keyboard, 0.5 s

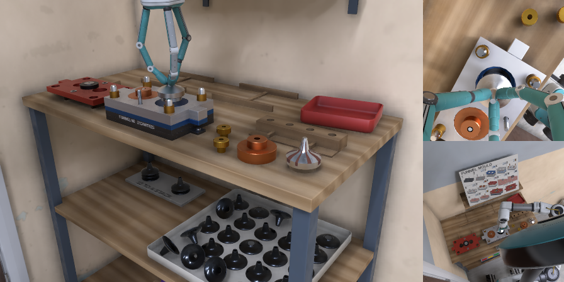R -90 209 818, 2 100 6, -64 6 -77, 7, tips 0 -10 198, 9 5 198, -8 5 198. Base. Camera 311, -1 39 92, 100 2 0

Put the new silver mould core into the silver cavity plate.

> f24 s1 z27 index 0 -1 -1
